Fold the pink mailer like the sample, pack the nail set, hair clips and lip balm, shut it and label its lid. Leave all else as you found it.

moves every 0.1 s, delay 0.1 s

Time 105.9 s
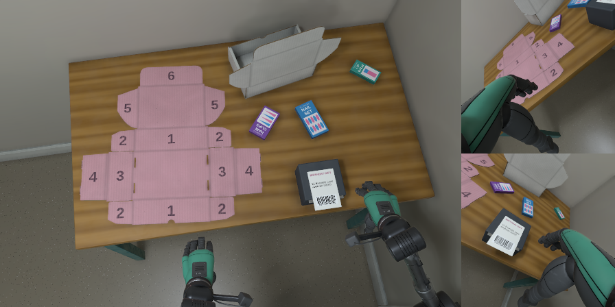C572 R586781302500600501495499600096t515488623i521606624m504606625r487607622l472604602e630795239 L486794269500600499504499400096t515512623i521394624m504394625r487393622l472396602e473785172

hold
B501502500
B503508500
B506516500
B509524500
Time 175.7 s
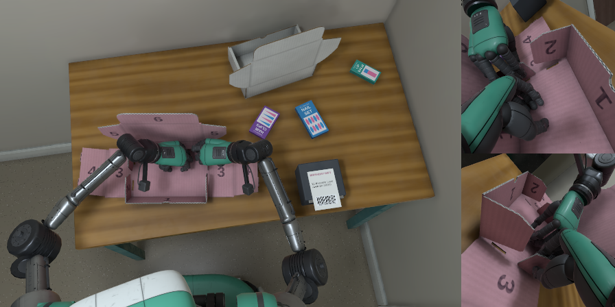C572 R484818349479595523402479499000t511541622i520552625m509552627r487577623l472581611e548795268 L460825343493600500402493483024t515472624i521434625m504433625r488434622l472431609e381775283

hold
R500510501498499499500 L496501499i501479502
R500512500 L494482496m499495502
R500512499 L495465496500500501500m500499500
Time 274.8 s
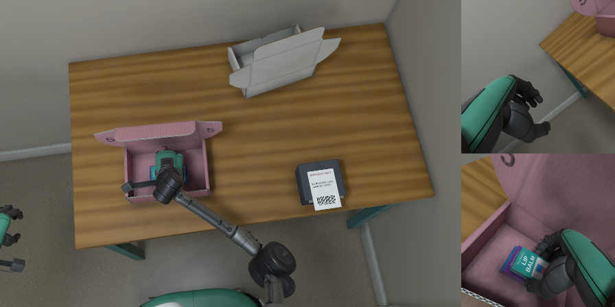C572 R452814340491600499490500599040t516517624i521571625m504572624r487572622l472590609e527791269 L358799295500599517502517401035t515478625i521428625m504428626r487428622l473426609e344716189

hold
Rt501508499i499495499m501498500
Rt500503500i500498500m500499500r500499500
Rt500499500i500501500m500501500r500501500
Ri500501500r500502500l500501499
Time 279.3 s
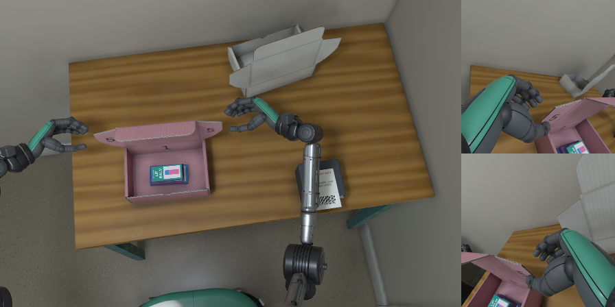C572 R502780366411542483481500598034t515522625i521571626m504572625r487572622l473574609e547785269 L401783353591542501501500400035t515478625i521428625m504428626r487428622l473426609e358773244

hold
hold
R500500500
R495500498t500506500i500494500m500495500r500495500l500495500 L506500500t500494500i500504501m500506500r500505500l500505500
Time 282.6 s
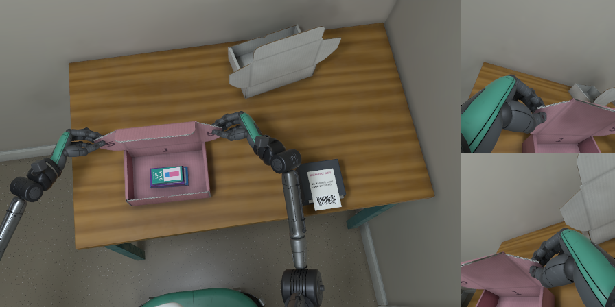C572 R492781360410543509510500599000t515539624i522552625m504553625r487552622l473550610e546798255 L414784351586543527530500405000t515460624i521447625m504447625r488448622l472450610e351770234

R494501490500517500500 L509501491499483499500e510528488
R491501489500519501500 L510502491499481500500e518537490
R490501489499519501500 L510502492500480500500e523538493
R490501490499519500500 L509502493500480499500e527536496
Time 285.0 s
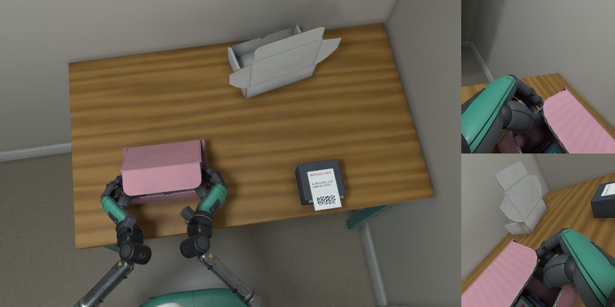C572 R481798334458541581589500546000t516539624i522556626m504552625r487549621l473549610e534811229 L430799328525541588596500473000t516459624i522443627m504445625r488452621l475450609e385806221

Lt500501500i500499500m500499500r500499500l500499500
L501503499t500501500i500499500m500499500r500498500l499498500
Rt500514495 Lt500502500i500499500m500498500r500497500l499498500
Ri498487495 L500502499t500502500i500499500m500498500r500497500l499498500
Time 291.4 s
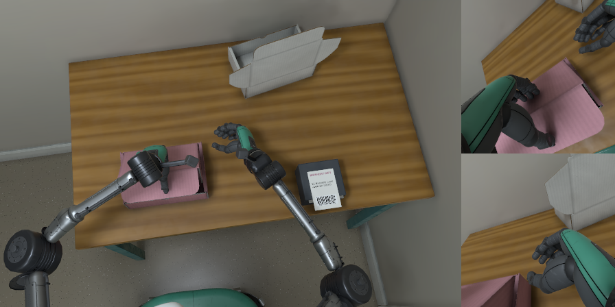C572 R491801363421560513516500599022t515528625i521565625m504565625r487566622l472568610e568779259 L459786329504596473514473405078t514500625i521406625m504407625r488406622l473405607e390757275

R488509529500481496500 L518500502
R487509528500481497500 L518500502m500499500e512492505
R487508525500483497500 L516500502e509487505
R491504515500489498500 L510499501t502500500e505490503
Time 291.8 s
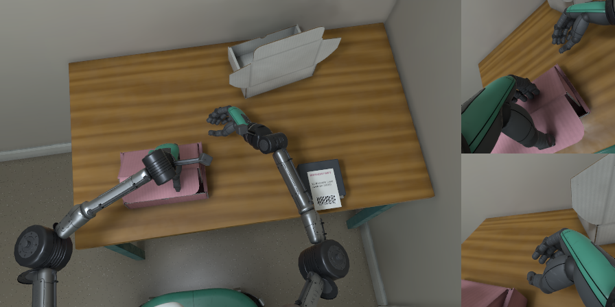C572 R486805374423563491489500599022t515528625i521565625m504565625r487566622l472568610e552776273 L466786330504596473514473405078t514500625i521406625m504407625r488406622l473405607e396754277

hold
hold
hold
hold
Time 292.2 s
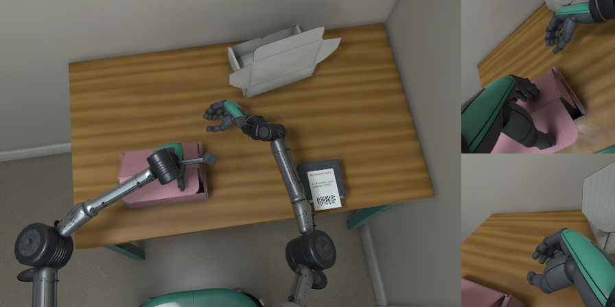C572 R485805375424564488485500599022t515528625i521565625m504565625r487566622l472568610e549775276 L467786330504596473514473405078t516500625i521406625m504407625r488406622l473405607e396753277

Lt499500500
R489505497t500505500i500495500m500495500r500495500l500494500
R471515491500501500500 L500500500t499500500
R461519487t500505500i500495500m500495500r500495500 L500500499501500500500
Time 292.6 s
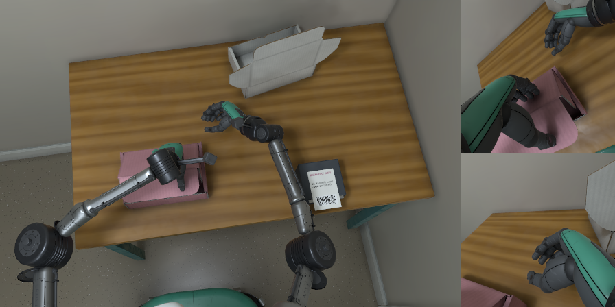C572 R482807374424564489486500599018t515530625i521563625m504563626r487564622l472565610e549776275 L467786330504596473514473405079t516500625i521406625m504406625r488406622l473405607e396753277

R464516486t500509498i500495499m501497499 L500499497503500500500
R472511486501501499500t500502500i500499500m500499500 L501498495505501501500
R478507487 L502498494507501501500t499500499
R486503490 L502498495506501501500
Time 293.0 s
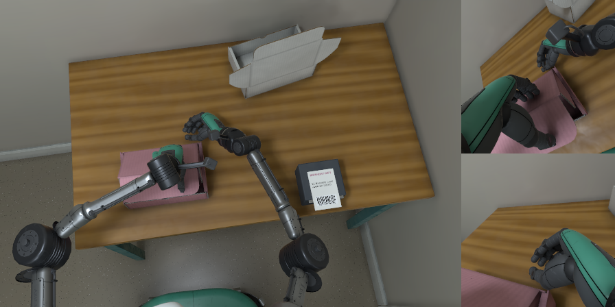C572 R467814368424565490487500599008t515536624i521559625m504560625r487560622l472562610e546781273 L468785328503598480513480403079t515500624i521406625m504406625r488406622l473405607e395754277

Rt500498500 L501499497
hold
R500501500
Lt501500501
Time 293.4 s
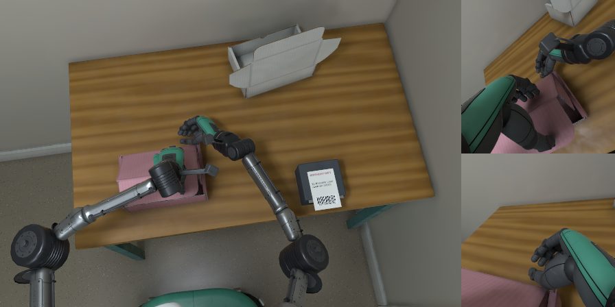C572 R465814367424565490487500599010t516535624i521559625m504560625r487560622l472562610e546781273 L468785328502598482513482402079t514501624i521406625m504406625r488406622l473405607e394754277

Rt499499500 L500501499504500501500t501492501i500506500m500505500r500505500l500512503
R500500499500500501500t499498500 L500503498509500501500t501486501i500511500m500511500r500511500l500518503
L500505497513500502500i500512500m500512500r500511500l500517502
L500505497514500502500t500489500i500512500m500512500r500511500l500505500
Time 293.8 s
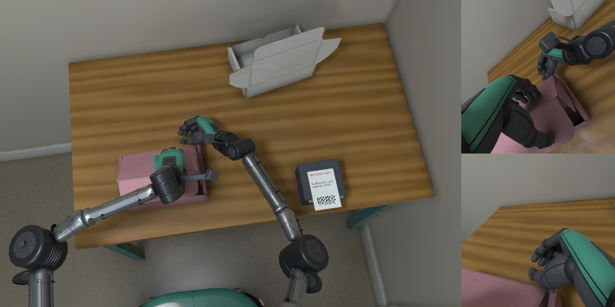C572 R465814367424564490487500599010t516534624i521559625m504560625r487560622l472562610e545781273 L468786328501600493513493401062t515493625i521416625m504416625r488415622l473421610e392755276

Rt499498501 L500506498515500502500t500490500i500511500m500511500r500511500l500503500
L500508499516499502500t500501500i501500500m500501500r500505500l500499500
L500508499517499503500t501494500i500500499m500499499
Rt499500500 L500509499516500503500t501490499i500502499m500500499r499500500e495502498
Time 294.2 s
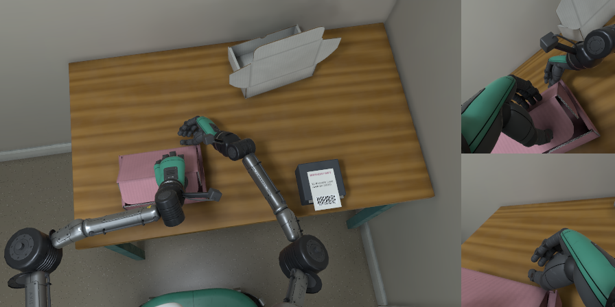C572 R465814367424564490487500599012t515532625i521559625m504560625r487560622l472562610e545781273 L468789328498599517513517402056t515491625i521421625m504420626r488424622l473422610e389757274

Rt499501500 L501508500514500502500t501491499i500505499m500503499r500503500l500503500
L500507501512500501500i500504500
L500505501509500501500t501496500
Rt500501500
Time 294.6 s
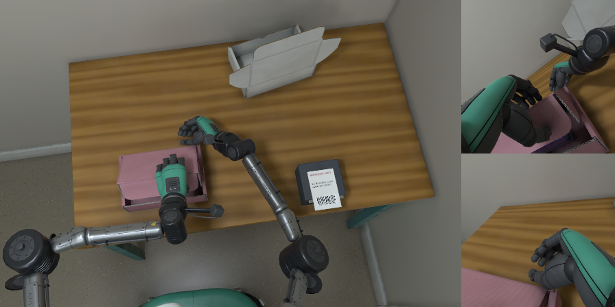C572 R465814367424564490487500599011t514533625i521559625m504560625r487560622l472562610e546782273 L468791328496594534512534407046t514485624i521425625m504423625r488426622l473425610e388758274

Rt500501499
L500500500
hold
Rt500499500 Lt501494500i500504500m500504500r500504500l500503500
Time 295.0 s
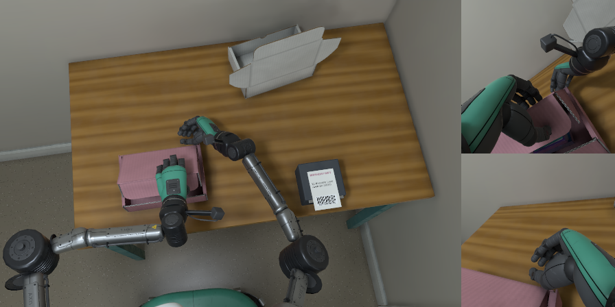C572 R465814367424564490487500599009t515535624i521559625m504560625r487560622l472562610e545781273 L468790328496594534512535407046t515485624i521425625m504423625r488426622l473425610e388758274

hold
Rt500498500 Lr500502499
L500501501m500501500r500502499
L500504502503500500500
Rt500498501 L499507504507500501500r500501500
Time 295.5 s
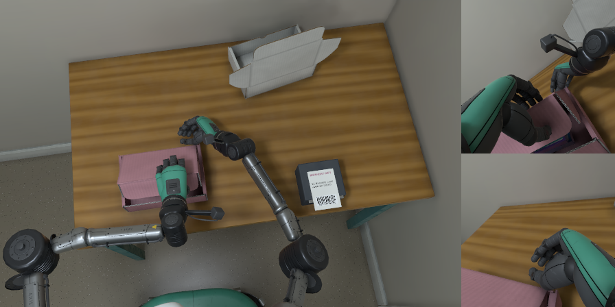C572 R465814367424564490487500599009t515535624i521559625m504560625r487560622l472562610e545781273 L468790328496594535512535407044t514485624i521426625m504426625r488428621l473428610e388758274

L499508505507500501500
Rt500497501 L499507505505499501500m500501500
L499510502506499501500
L500516498508499502500r500501500
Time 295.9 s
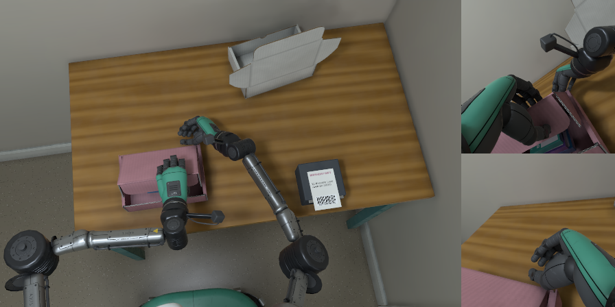C572 R465814367424564490487500599011t515534625i521559625m504560625r487560622l472562610e545781273 L468792329495590543512544411040t514482624i521428625m504426625r488428622l473428610e388760273

L501524493511500502500
Rt500499500 L501529489512500502500e504513497
L501523491509500501500t501494499i500504500m500503500l500501500
Rt499500500 L500512497t501492499l500504500
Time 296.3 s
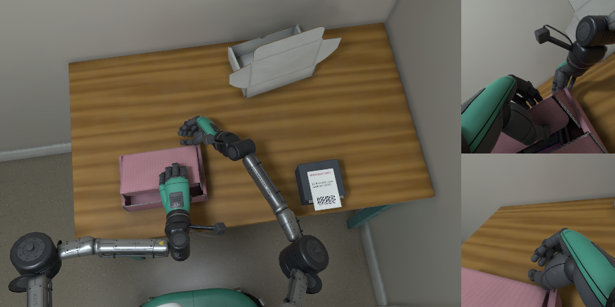C572 R465814367424564490487500599012t515533625i521559625m504560625r487560622l472562610e545782273 L468800327493583555510556418041t515483624i521427625m504426625r488429622l473428610e389764272

hold
Rt500501500
Lt501493499
L498501498496499500500t500497500i500502500m500501500l500499500
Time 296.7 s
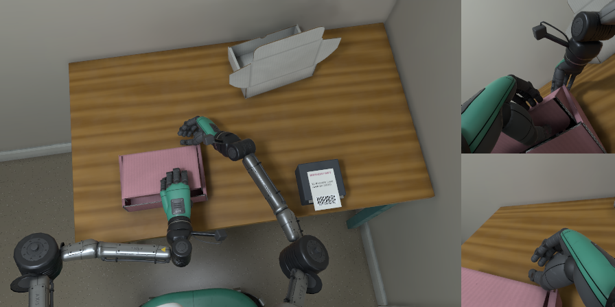C572 R465814367424564490487500599011t515533625i521559625m504560625r487560622l472562610e546782273 L468802326493581559510559420041t515483624i521428625m504427625r488429622l473431610e389765272

L496500493493498499500t500501500i500499500m500499500r500499500
L496498493488498499500i500499500l500498500
R500499500 L498497495484500498500t500501500i500499500m500499500r500498500l500497500
R513492504 L499497498482500497500t500499500i500499500m500499500r500498500l500497500
